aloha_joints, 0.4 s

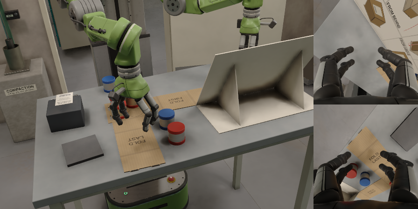R joints -10 12 51 35 138 121 -75, 583 -108 129, 0 0 -100, -73 -69 0, 69, tips 18 -42 147, 18 42 147, -18 43 146, -18 -43 146. L joints 41 -33 68 74 125 141 -137, 336 417 141, 0 0 -100, 75 -67 0, 57, tips 19 36 146, 18 -36 146, -18 -37 146, -18 37 146. Torso joints 848. Base. Camera 1331 -252 635, -82 23 -52, 31 95 -8
[0.710, -0.569, 1.181, 1.298, 2.189, 2.459, -2.392, 0.45, 0.019, 0.036, 0.146, 0.018, -0.036, 0.146, -0.018, -0.037, 0.146, -0.018, 0.037, 0.146, -0.176, 0.209, 0.889, 0.612, 2.416, 2.109, -1.305, 0.55, 0.018, -0.042, 0.147, 0.018, 0.042, 0.147, -0.018, 0.043, 0.146, -0.018, -0.043, 0.146, 0.848, 0.000, 0.000, 0.000]

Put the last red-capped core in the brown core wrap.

[0.711, -0.569, 1.181, 1.298, 2.189, 2.459, -2.392, 0.45, 0.019, 0.037, 0.146, 0.018, -0.037, 0.146, -0.018, -0.038, 0.146, -0.018, 0.038, 0.146, -0.243, 0.239, 0.827, 0.659, 2.406, 2.126, -0.943, 0.55, 0.018, -0.043, 0.147, 0.018, 0.043, 0.147, -0.018, 0.043, 0.147, -0.018, -0.043, 0.147, 0.847, 0.000, 0.000, 0.000]
